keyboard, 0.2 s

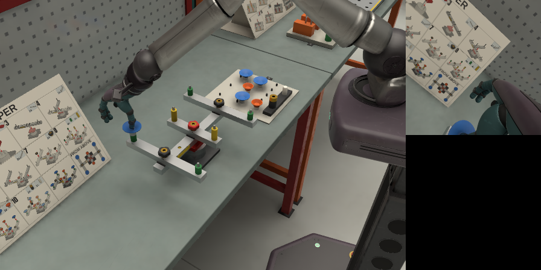R -242 749 930, 1 100 -1, -88 1 47, 65, tips 14 5 124, 24 85 125, 6 86 125, -10 40 66, -22 40 59. Base. Camera 909, 0 65 76, 100 0 0

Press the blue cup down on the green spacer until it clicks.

> d2 w1 x3 thumb 1 2 0
